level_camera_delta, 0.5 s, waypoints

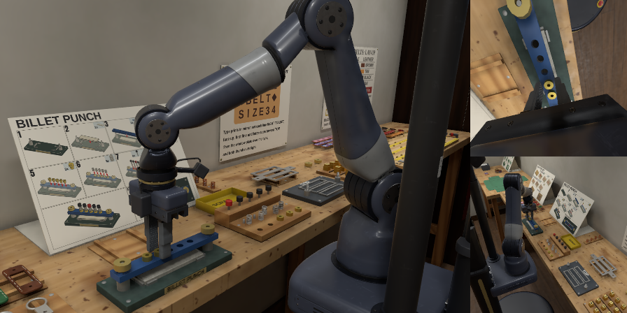R -129 348 652, 0 100 0, 74 0 -67, 26. Base. Camera 413, 1 26 97, 100 -3 0

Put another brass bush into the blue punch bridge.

R545473543500500500500 B500500500
